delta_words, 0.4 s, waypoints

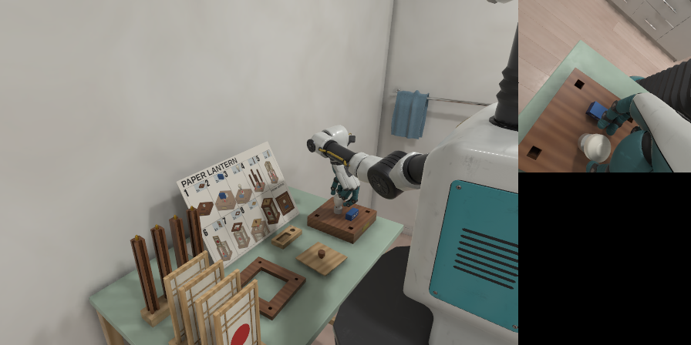R 263 610 1070, -26 93 24, 68 36 -64, 43, tips 15 18 125, 23 76 126, 6 75 125, -10 40 65, -21 39 57. Base. Camera 714, -2 43 90, 100 4 0

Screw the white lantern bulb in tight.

R right 2 away 4 ccw 45 open 1t500500500i500500500m500500500r500501500l500500501 B500499500
